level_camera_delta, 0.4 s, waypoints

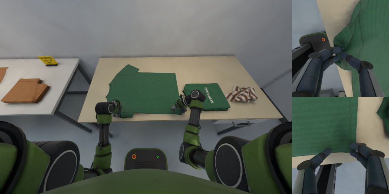R 263 776 357, 0 100 0, 100 0 -3, 47, tips 0 -33 146, 12 32 146, -12 32 146. L -208 734 319, 0 100 0, 27 0 96, 0, tips 0 6 142, 12 -6 144, -12 -5 143. Base. Head 0 57. Camera 1606, 0 84 54, 100 0 0

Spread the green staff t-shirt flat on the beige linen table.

R497510501500511500499t500500500i500500500m500501500 L500500500t500480488i500516492m500515492 B500500500 E499500
